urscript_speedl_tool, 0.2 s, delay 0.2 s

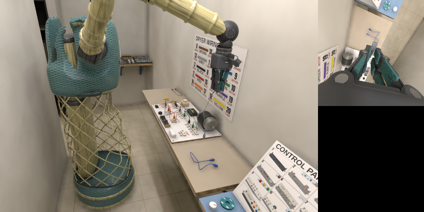R 273 313 841, 0 100 0, -94 0 -33, 11. Base. Camera 1589, 2 45 90, 100 -3 0

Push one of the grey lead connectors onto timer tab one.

speedl(in_tool([0.000, 0.000, 0.000, 0.00, 0.00, 0.00]), a=5)
rq_move(234)
set_base([0.000, 0.000, 0.00])
